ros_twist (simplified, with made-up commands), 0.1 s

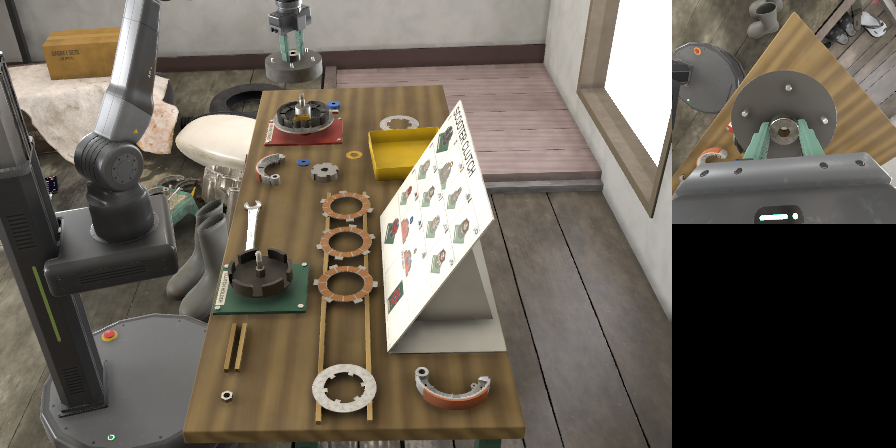R 567 289 177, 0 0 -100, 86 51 0, 39. Base. Camera 223 -1579 929, 19 80 -57, 97 -26 -4

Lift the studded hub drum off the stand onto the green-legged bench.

twist: {linear: {x: 0.007, y: 0.152, z: -0.169}, angular: {x: 0.00, y: 0.00, z: 0.00}}
gripper: {position: 0.029}
cmd_vel: {linear: {x: 0.000, y: 0.000}, angular: {z: 0.00}}
